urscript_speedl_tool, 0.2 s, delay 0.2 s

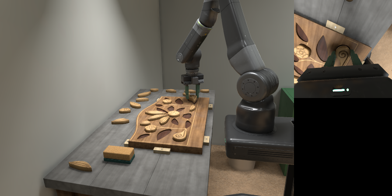R 219 407 1200, 0 100 0, 98 0 20, 46. Base. Camera 1259, -2 32 95, 100 7 0

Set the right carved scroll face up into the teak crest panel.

speedl(in_tool([0.002, -0.003, 0.023, 0.00, 0.00, 0.00]), a=5)
rq_move(168)
set_base([0.000, 0.000, 0.00])
